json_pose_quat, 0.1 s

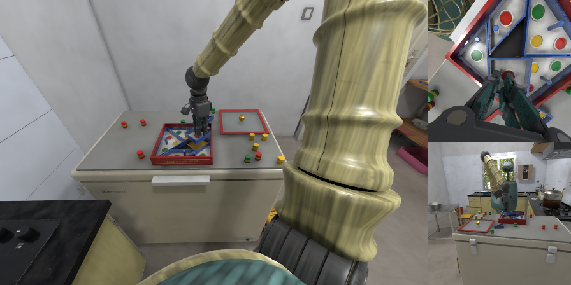R 591 -416 961, 0 0 -100, 97 -24 0, 11. Base. Head -43 40. Camera 112 -58 1386, 57 -52 -64, -68 -74 0
{"arm": {"position": [0.591, -0.416, 0.961], "rotation": [0.002, 0.787, 0.617, 0.000], "gripper": 0.011}, "base": [0.000, 0.000, 0.000], "head": [-0.742, 0.696]}

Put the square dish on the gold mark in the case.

{"arm": {"position": [0.591, -0.417, 0.947], "rotation": [-0.002, 0.785, 0.620, -0.001], "gripper": 0.000}}
